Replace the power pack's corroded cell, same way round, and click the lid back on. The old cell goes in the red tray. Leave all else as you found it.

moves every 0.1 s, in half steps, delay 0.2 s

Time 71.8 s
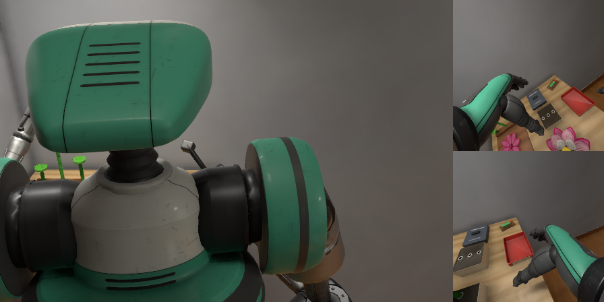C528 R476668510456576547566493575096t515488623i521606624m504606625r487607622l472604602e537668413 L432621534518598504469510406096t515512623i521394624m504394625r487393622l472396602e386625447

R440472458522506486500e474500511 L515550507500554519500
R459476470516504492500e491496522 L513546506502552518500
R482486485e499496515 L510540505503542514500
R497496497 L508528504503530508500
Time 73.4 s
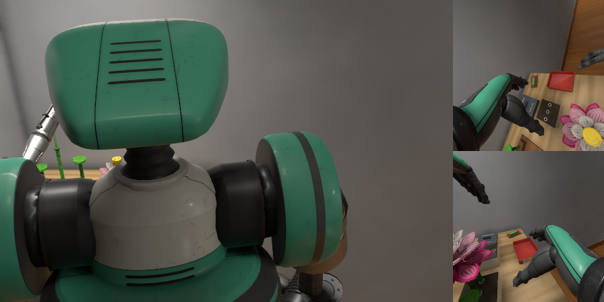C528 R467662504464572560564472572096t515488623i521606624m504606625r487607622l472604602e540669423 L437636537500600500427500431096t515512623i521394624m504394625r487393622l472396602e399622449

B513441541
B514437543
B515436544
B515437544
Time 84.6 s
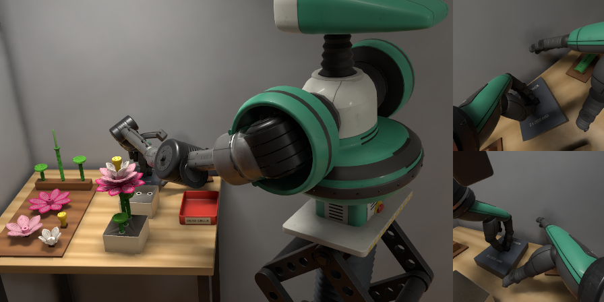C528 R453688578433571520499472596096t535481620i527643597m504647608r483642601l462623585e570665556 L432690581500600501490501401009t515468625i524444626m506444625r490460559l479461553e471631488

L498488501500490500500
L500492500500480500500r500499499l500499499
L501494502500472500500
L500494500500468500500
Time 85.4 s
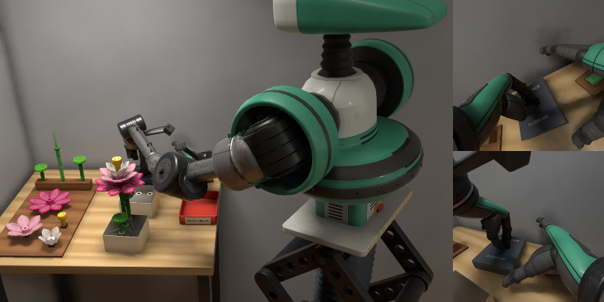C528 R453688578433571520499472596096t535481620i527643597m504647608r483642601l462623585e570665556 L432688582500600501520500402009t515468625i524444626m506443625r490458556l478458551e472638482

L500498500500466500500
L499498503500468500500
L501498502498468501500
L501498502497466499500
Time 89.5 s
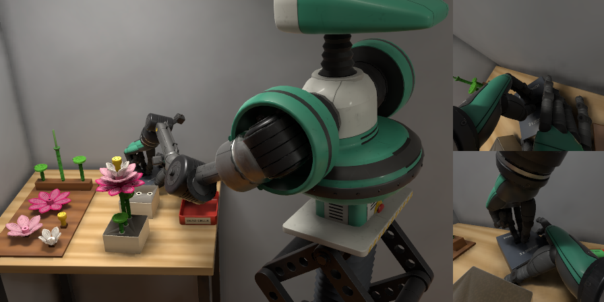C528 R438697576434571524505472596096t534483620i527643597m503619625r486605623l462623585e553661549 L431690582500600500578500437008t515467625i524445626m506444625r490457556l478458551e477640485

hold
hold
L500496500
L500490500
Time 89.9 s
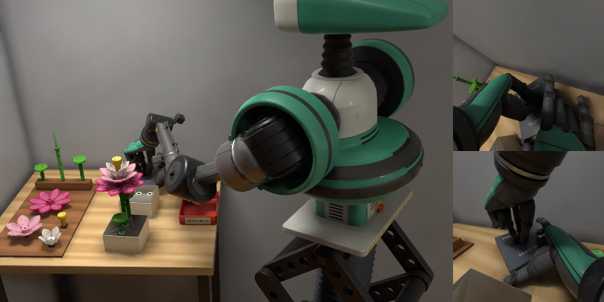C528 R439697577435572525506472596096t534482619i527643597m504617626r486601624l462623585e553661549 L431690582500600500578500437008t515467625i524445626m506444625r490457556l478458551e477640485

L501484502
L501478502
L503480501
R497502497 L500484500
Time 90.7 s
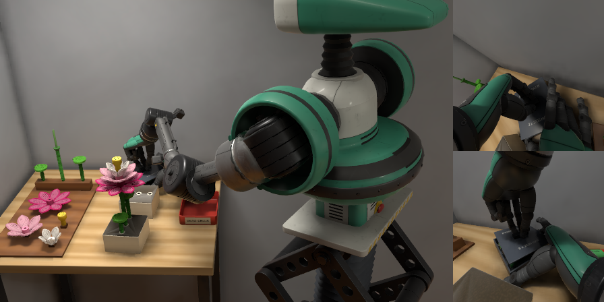C528 R438698576435572524505472596096t534480618i527643597m505614627r486599624l462623585e553661548 L431686582500600500578500437008t515467625i524445626m506444625r490457556l478458551e476640485

Rt503496499m500514495r498514496
Rt504497499m501514494
R499500498t507499499m500514493r497513495
Rt502500499m500508496r498513494
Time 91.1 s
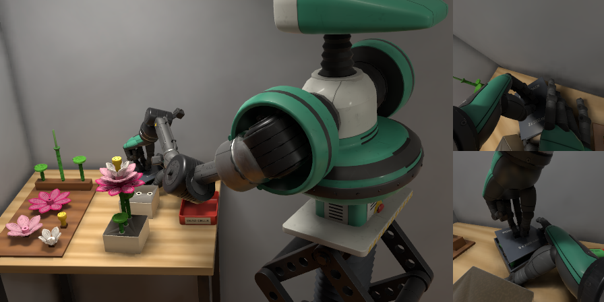C528 R438698576435572524505473596096t537477617i527643597m505626622r485610622l462623585e552661548 L431686582500600500578500437008t515467625i524445626m506444625r490457556l478458551e476640485

Rt498500500m500504499
Rt494499500m500501500r500507497
Rt493499500
Rt495499500r501504498
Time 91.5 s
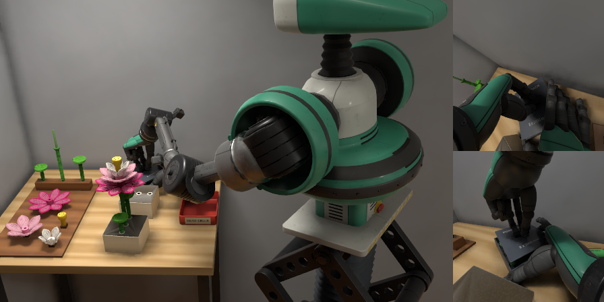C528 R438698576434572524505473596096t537477617i527643597m505633619r483623616l462623585e553661548 L431686582500600500578500437008t515467625i524445626m506444625r490457556l478458551e476640485

Rt497499500
Rt497498500
hold
R504500501t498497499i500500501l500499501 L499498498t505469487i496517492m500512493
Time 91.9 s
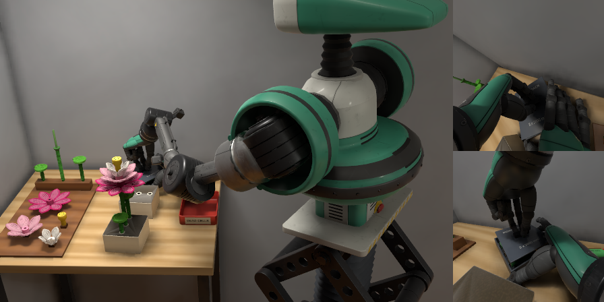C528 R438698576434572524505473596096t534476617i527643597m505634619r484626614l462623585e553661548 L431686582500600500578500437008t515467625i524445626m506444625r490457556l478458551e476640485

R523492498 L492494490t505475491i496514494m500509495
R542482498t498498499i500500501 L487488481t504480493i497512495m500507496
R552468496i500501499l500499501e552518520 L487476481t504483494i497510496m499506497
R554458496e552514522 L491466486t503485495i498509496m499505498
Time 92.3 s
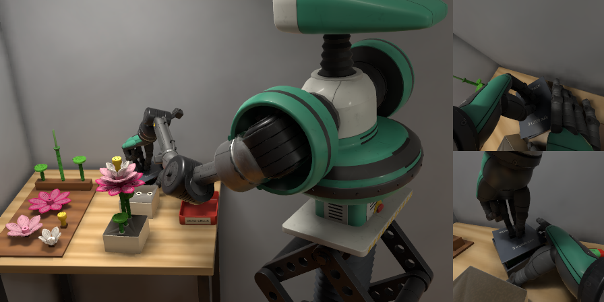C528 R443696576435572524505473596096t532475617i527643597m505634619r484627614l462622586e558663549 L429684580500600500578500437008t515468625i524445626m506443625r490457556l478458551e475640483

R547454496 L495456491t503486496
R535456498i500501499l501499501 L499454496t503487497i498508497m500504499
R519472500 L500468500t503488497
Ri500501499m500501499 Lt503488497i499507498m500503499
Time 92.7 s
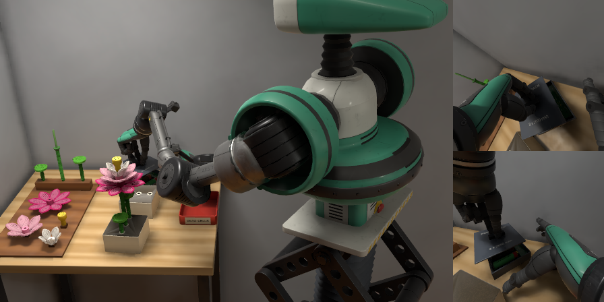C528 R453687575434572524505473596096t532474617i527645596m505634619r484627614l462621586e567666553 L428676578500600500578500438009t515468625i524445626m506443625r490457556l478458551e472639482

R500498500i500501499m499501499r501501499l500499501 Lt503489497
Lt502489497
Rt501499500m499501499
Rt499501500i498496505m500494503r500499500
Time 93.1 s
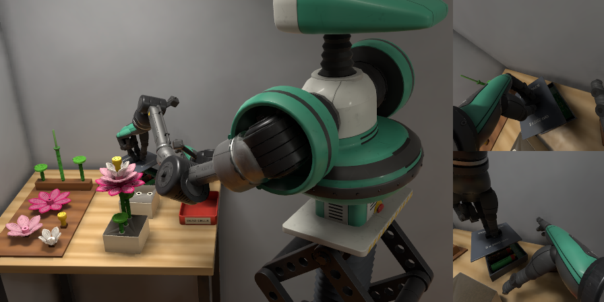C528 R454685575435572524505473596096t532474616i527645595m504634618r485627613l463620587e568666553 L428675578500600500578500438010t516468625i524444626m506443626r490457556l478458551e472639482

Rt494505503i494484516m500459508r501476509l502492507
Rt487510505i491474522m500424490r503434500l508459516
Rt486512506i491466523m502422461r505417466l514427497
Rt489510504i494475514m503451453r504441448l514431468
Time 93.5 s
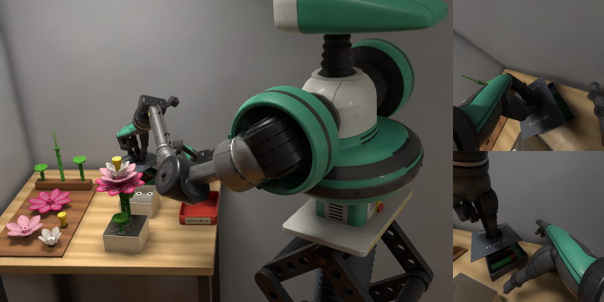C528 R454685575434572524505473596096t526478619i521631609m503593625r486600622l465608597e568666553 L428675578500600500578500437010t516468625i524444626m506443626r490457556l478458551e472639482

Ri497485507r503477457l511461460
hold
Rm500499494r500500497l500499490
Rt500502501i500497501r500500495l500500495 L499494498
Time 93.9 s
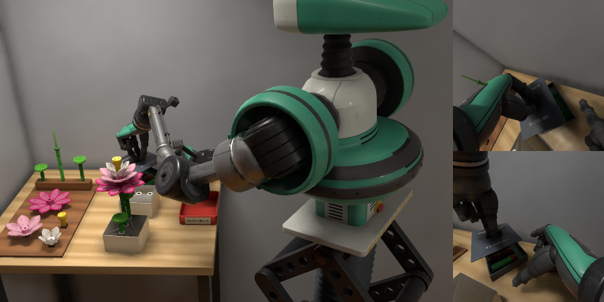C528 R454685575434572524505473596072t515488623i515605624m506544579r490540571l479539565e568666553 L428675578500600500578500437010t516468625i524444626m506443626r490457556l478458551e472639482

Rt500508501i500492501 L492472490502502499500
Rt500512501i500488501 L484446480504506499500t502490497
Rt500513501i500489500 L475428466508508497500
R500498500500498500500 L466420453507510495500r500500501l500501501e462486459
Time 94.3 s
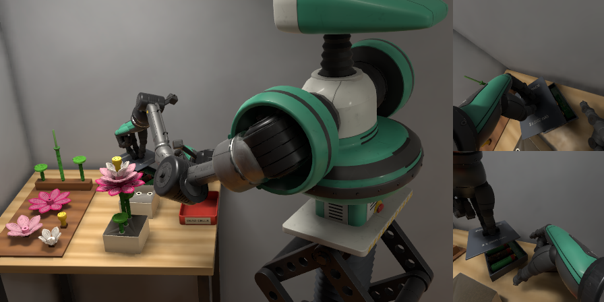C528 R454685575434572524505473596061t515494624i515596626m506544575r490540566l479539560e568666553 L427669576501600502577501436010t516468625i524444626m506443626r490457556l478458551e470638480

R494492502499492496500i500493499 L455422440507510495500t502490498e454480449
R487486505495484493500t500503498i500489500 L448428432507510495500e459482447
R479484507494476489500t500508499i500487500 L444440427507510495500e468486446
R474484509493470486500t500510500i500488500 L441448424509510495500
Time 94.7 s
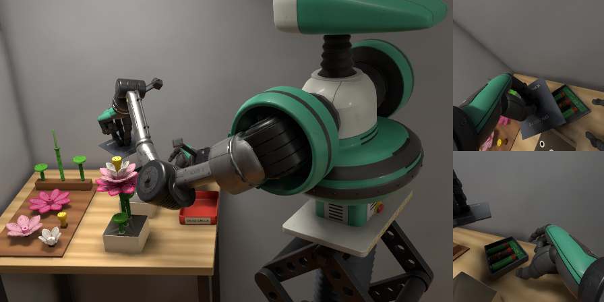C528 R452684575435574518498474597046t516504625i515585625m506544575r490540566l479539560e568665555 L418652564504600507572502431010t515469625i524445626m506443625r490457557l478459552e462635470

R469484509492468484500t500511500i500488500 L439458420509510495500
R467488510494468483500t500511500i500488500 L439466420507510495500
R467492508494468483500t500509500i500490500 L448476432505508496500
R465492508494468483500t500510500i500495500 L460486448503506497500
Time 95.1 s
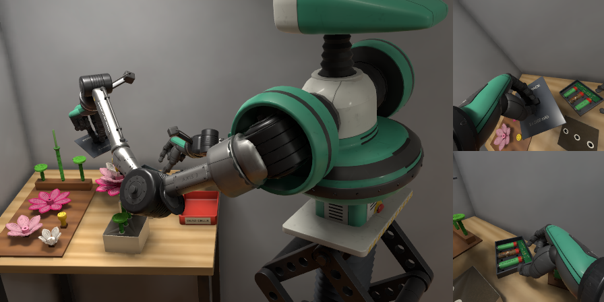C528 R446682577442582500473481594025t516516625i515570626m506543575r490540566l479539560e565661562 L405643547508599513567505426010t515469625i524445626m506443625r490457557l478459552e457633458

R465496510496468482500t500510500i500497500e471464536 L479494471501504497500
R465498510498468484500t500501499i500496499
R467500510500468483500t500504499i501492498m500500497r500501498l500500498
R467502508500468483500t500503500i499500500m500500499r500501500l500500499
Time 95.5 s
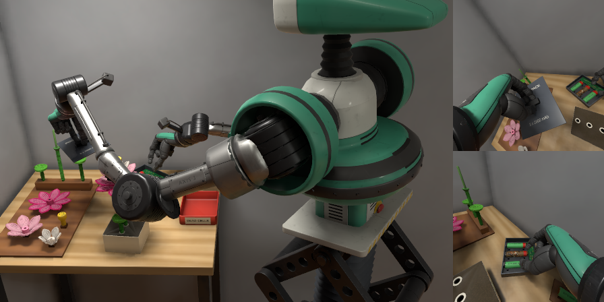C528 R438681578455588485450489586012t516527624i515564625m506543575r490540566l479539560e558654569 L399641540510598514565505424010t515469625i524445626m506443625r490457557l478459552e455632454

R466506506500468483500t500503500i500499500
R468508505500468483500t500506499i500497499m500500498r500500498l500500499
R474510505503474486500t500502500i500502500m500500501r500500501l500500501
R482510504503480490500t500503500i500499500m500500501r499500500
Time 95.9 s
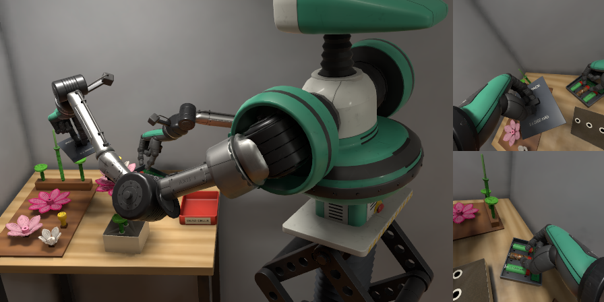C528 R432683579472593476429497571007t516529624i516560625m506543573r491541565l479539559e548646572 L399641540510598514565504424010t515469625i524445626m506443625r490457557l478459552e455632454

Rt499499501i499505501r499500502
R500500500501498497500r500500501 L500498500
hold
R500500500500500500500
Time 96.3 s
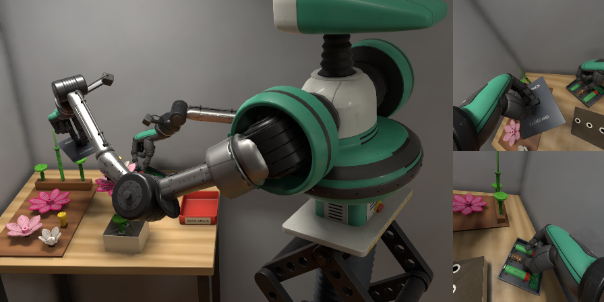C528 R430684580479595475423499564007t515531624i515562625m506544574r490540566l478539560e544642572 L399641540510598514565504424010t515469625i524445626m506443625r490457557l478459552e455632454

hold
hold
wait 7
R499518498
R499536498500498500500
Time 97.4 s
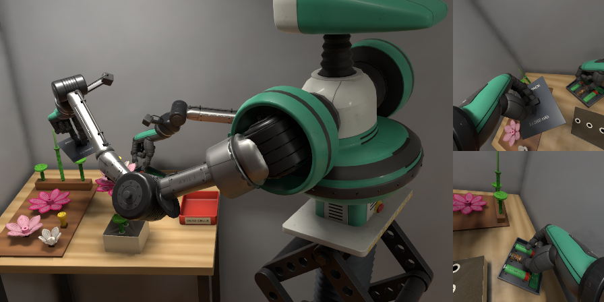C528 R430684580479595475423500564008t515530625i515563625m506544574r490540566l479539560e544642572 L399641540510598514565504424010t515469625i524445626m506443625r490457557l478459552e455632454

R501540497
R502532499
R502524499
R500518500
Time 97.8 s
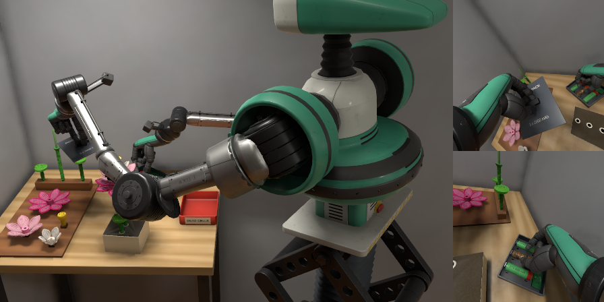C528 R430691579479595475422500563008t515530625i515563625m506544574r490540566l479539560e544644570 L399641540510598514565504424010t515469625i524445626m506443625r490457557l478459552e455632454

R500516500
R500514500 Lt501489497i498506498
R500510500
hold
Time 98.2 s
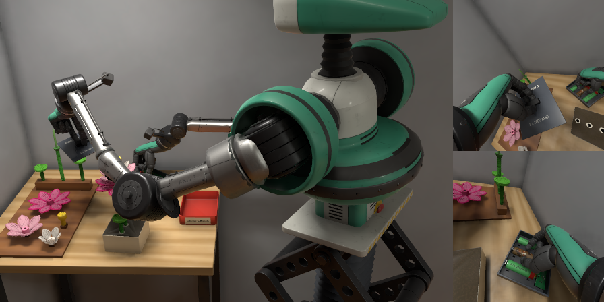C528 R430695579479595475422500563008t515530625i515562625m506544574r490540566l479539560e544644569 L399641540510598514565504424010t515469625i524445626m506443625r490457557l478459552e455632454

Ri499503501
hold
Rt501502499i500501501
Rt500501500i500498501
Ri500497501
Rt500503500i500499500
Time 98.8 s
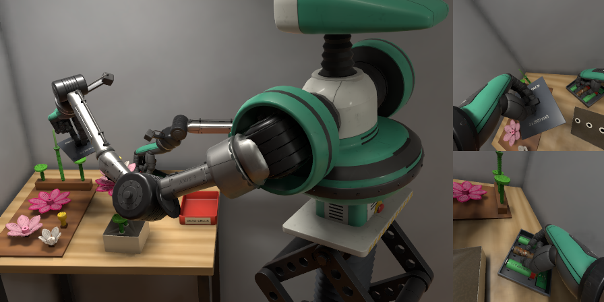C528 R430696579479595475422499563007t515530624i516561625m506544574r490540566l479539560e544644568 L399641540510598514565504424010t515468625i524444626m506443626r490457557l478459552e455632454

Rt501508498i501496498m500500499r500500498l500500499
Rt501512496i501492496m500500497r500500497l501500497
Rt501513496i501491496
R500500500m500500497r500500497
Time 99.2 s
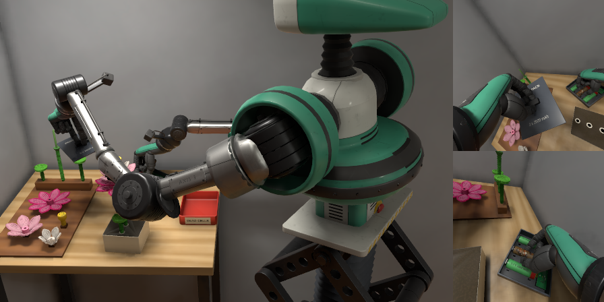C528 R430696579479595475422500563006t515530625i516560625m506544573r490540565l478539559e544644568 L399641540510598514565504424010t515468625i524444626m506443626r490457557l478459552e455632454

Rt500510498i501493498m500500497r500500497l501500497
Rt500508498i501494498m500500497
Rt500505499i500498499m500500497r500500497
R500498500t501507498i501496499m500500497l500501498
